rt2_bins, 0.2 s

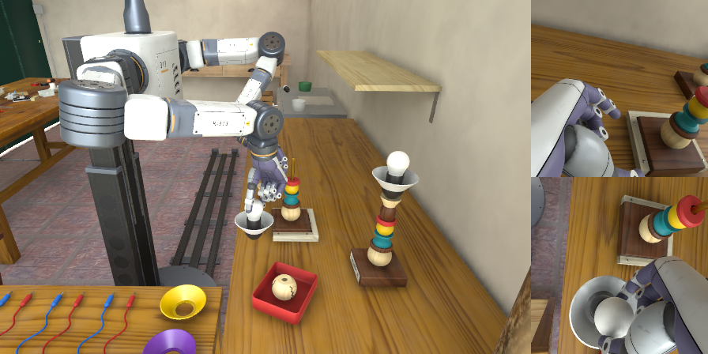R 450 -320 153, -18 -46 -87, 32 81 -49, 25, tips 15 19 124, 15 72 125, 7 45 63, -10 41 56, -22 41 51. L 455 -37 119, 25 -75 -61, -95 -32 0, 43, tips 14 -7 125, 15 -86 125, 6 -43 74, -10 -40 66, -21 -39 60. Base. Camera 576 -1014 588, -13 89 -45, 99 15 1

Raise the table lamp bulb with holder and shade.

0 128 128 146 127 128 143 229 128 128 128 128 128 128 128 128 128 128 129 127 128 128 128 110 154 121 124 126 128 141 128 128 128 128 128 128 128 128 128 128 128 128 128 128 128 128 128 128
